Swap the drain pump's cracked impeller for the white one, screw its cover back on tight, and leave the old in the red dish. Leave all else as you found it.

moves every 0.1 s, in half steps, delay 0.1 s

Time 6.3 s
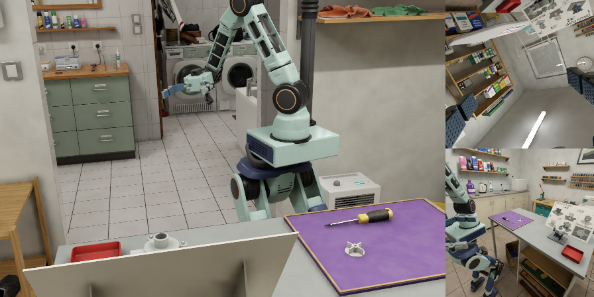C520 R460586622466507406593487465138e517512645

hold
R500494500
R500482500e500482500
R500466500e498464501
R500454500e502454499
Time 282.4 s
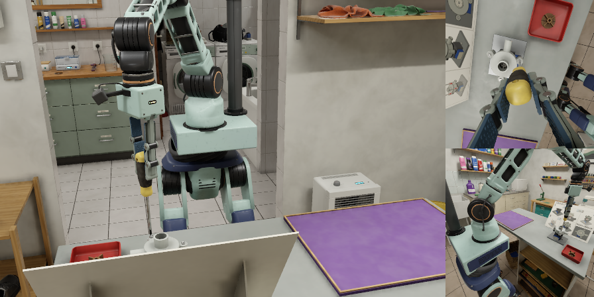C520 R453591467500600500428500569031e462502552

R501500502502398499500
R501500502502398499500
R500500500500398500500
R500500500499398498500
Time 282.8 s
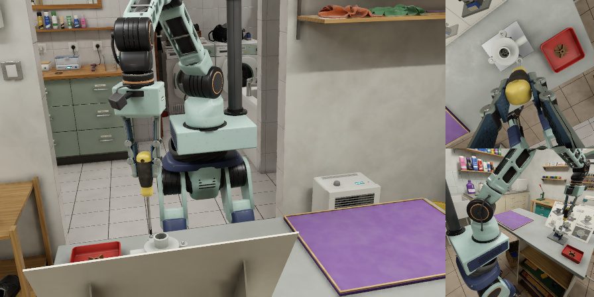C520 R453591468500600501400500499031e457502553

R500500500500398500500
R497500499500398500500e472510503
R500500500500398500500
R497498499500398500500
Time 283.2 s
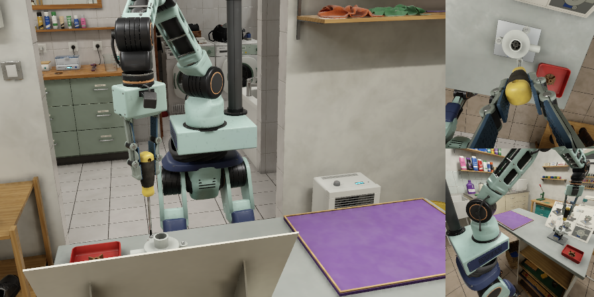C520 R453591468499600500430500429031e452504554

R500498500500398500500
R500500500500398500500
R499500498500398500500
R499500498500398500500e468516498
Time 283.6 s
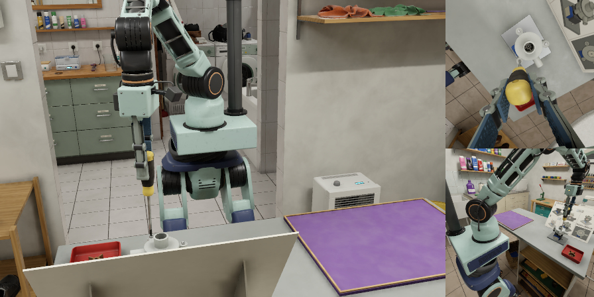C520 R453591468499600500499500400031e448506554

R500502500500404500500
R500508500499440498500
R502514499
R500510500
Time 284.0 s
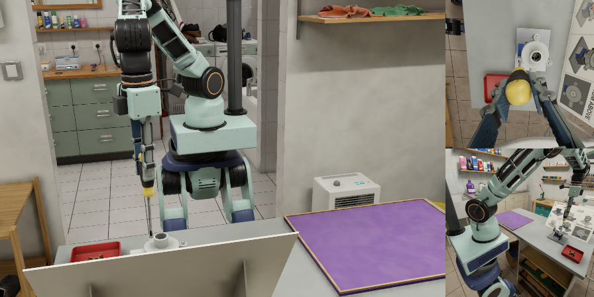C520 R453592467500600499553499415031e442508554

R500506500500500500500
hold
hold
R500506500502546499500
R500506500502590499500
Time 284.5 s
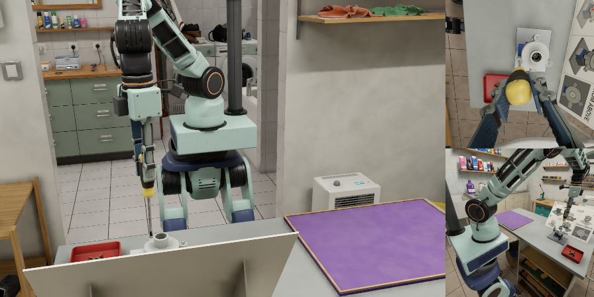C520 R453592467500600499550500413031e442509554

R502508499500606500500
R503508501500606500500
R502508499500608500500
R502508499500608500500
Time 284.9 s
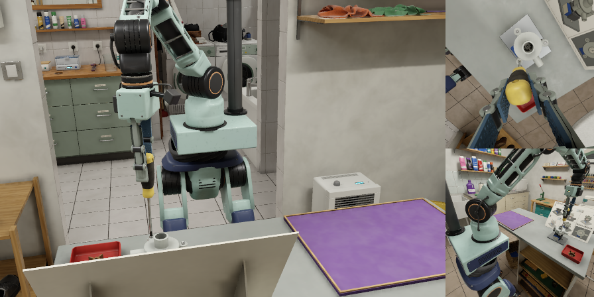C520 R453592468500600500475500403031e447506554

R502508499500606500500e520494499
R500508500500606500500e517494498
R500508500500608500500e521494498
R500508500500608500500
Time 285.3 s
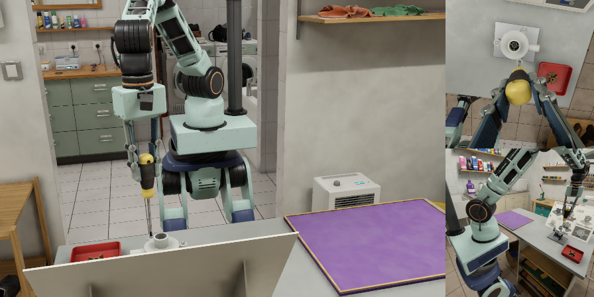C520 R453592468500600500413500450031e452504553

R502508499500608500500
R502508499500608500500
R502508499500608500500
R500508500500606500500
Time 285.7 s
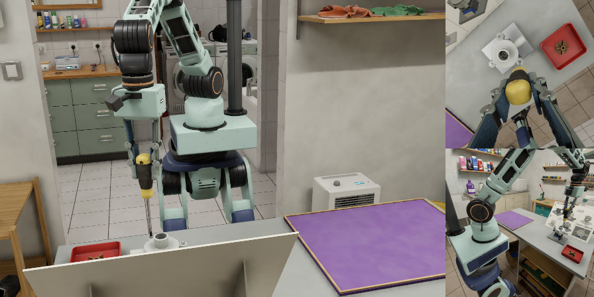C520 R453592468500600500404500528031e458503553

R500508500502608499500
R500508500502608499500
R502508499501608502500e517498494
R502508499501608502500
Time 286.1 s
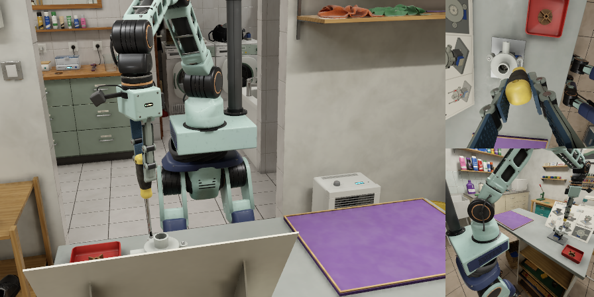C520 R453592467501600500453501588031e463502552

R500508500502606499500
R500508500502608499500
R500508500501606502500
R500508500501608502500
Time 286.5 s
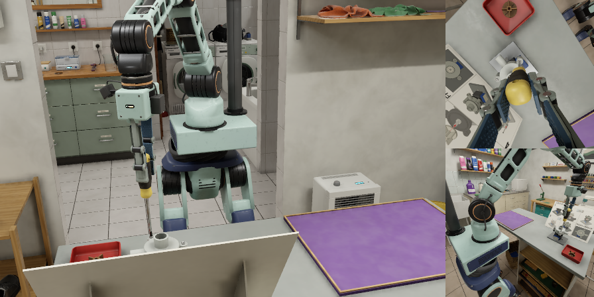C520 R453592467501600500530500595031e467501551

R500508500502608499500
R500508500502598499500
R500500500
R501494502501500502500
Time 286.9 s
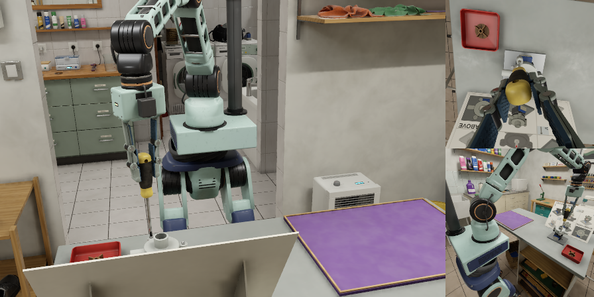C520 R453592467501600500585500552031e471501550

R501492502500450500500e485498505
R501494502500414500500
R500498500500400500500
R500500500502398499500
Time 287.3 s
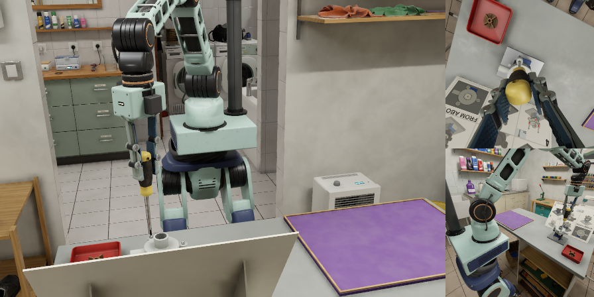C520 R453591467500600500554500584031e469501551

R500498500502398499500
R500498500499398498500
R500500500499398498500
R498500501500398500500
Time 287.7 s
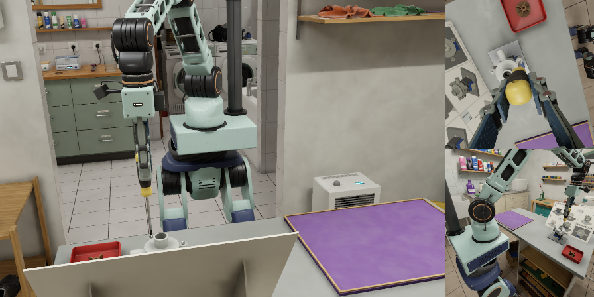C520 R453591467500600500480500598031e466501552

R500500500500398500500e475502504
R501500502500398500500
R498500501500398500500
R500500500500398500500
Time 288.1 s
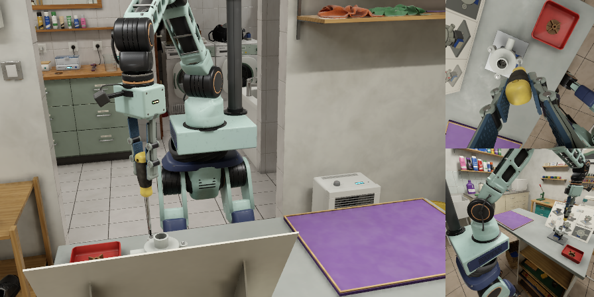C520 R453591468500600500417500556031e461502553

R500500500500398500500
R498500501502398499500
R498500501502398499500
R500500500500398500500e472508503
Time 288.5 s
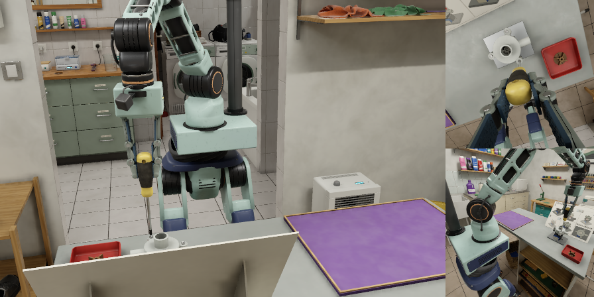C520 R453592468500600501402500481031e457503553

R500498500500398500500
R499498498499398498500
R499500498499396498500
R498500501500396500500
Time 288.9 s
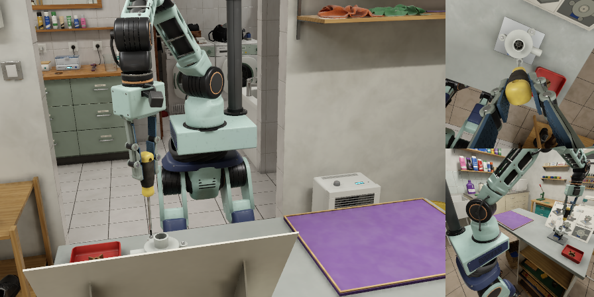C520 R453591467500600500443500418031e451504553

R500500500500398500500
R502500499500398500500
R500500500500398500500e471514501
R500500500500404500500
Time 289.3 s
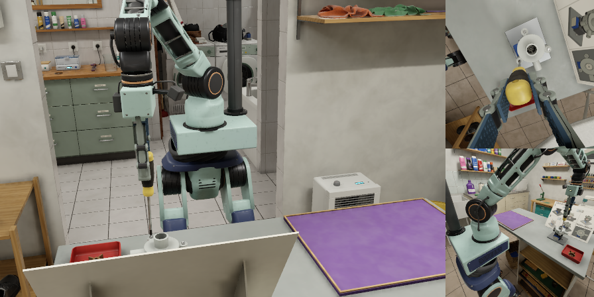C520 R453591467500600500518500402031e447506554

R499506498499440498500
R502514499
hold
R500506500500500500500
